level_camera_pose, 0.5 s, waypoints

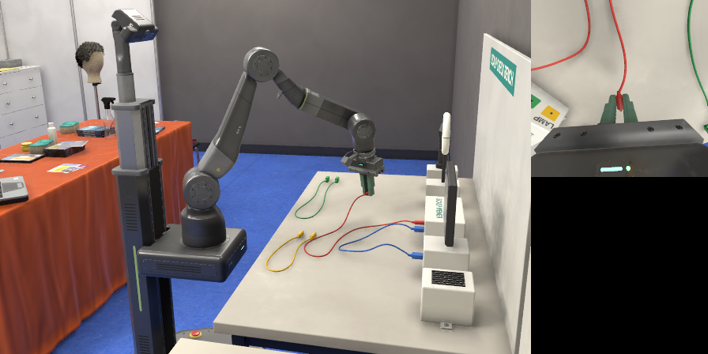R 321 585 1771, 14 98 14, -71 0 71, 11. Base. Camera 1472, -1 28 96, 100 3 0
R580646693514598514429500571011 B500500500

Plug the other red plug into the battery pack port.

R575646642517598508459499591000
